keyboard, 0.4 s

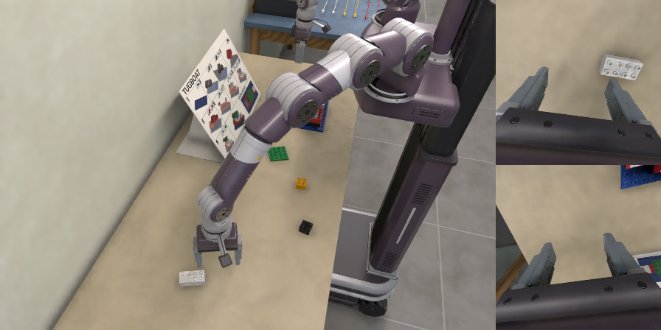R 227 821 1444, 0 100 -1, -27 -1 -96, 72. L -59 892 547, 0 100 0, -100 0 -9, 86. Base. Camera 954, 1 71 71, 100 -2 0

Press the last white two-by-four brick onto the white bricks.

R> a6 f1 s2 L> a6 f5 s2 B 59 34 -0.1
